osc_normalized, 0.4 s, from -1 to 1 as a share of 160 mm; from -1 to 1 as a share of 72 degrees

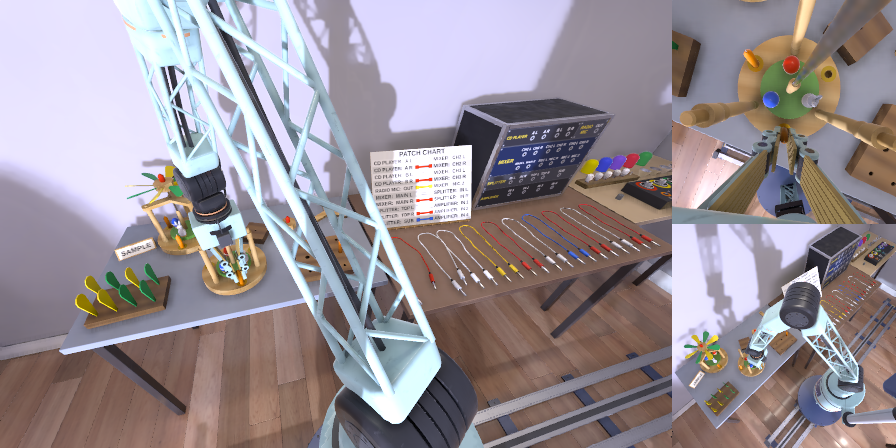R 606 -83 74, -2 -1 -100, -35 -94 2, 12. Base. Camera 33 144 722, 48 -60 -64, -78 -62 0

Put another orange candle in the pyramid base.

[0.001, 0.000, -0.082, 0.000, 0.000, 0.000, 0.92, 0.000, 0.000, 0.000]
